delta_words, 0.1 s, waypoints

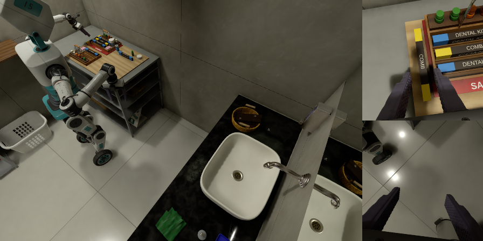R -423 974 906, 0 100 0, 100 0 2, 87. L -985 1069 1927, 29 88 37, 80 -1 -60, 43. Base. Camera 2007, 1 80 60, 100 -1 0

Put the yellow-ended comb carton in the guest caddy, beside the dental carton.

R down 1 ccw 1 L right 1 down 31 away 8 ccw 1 tipleft 1 close 3 B500500500
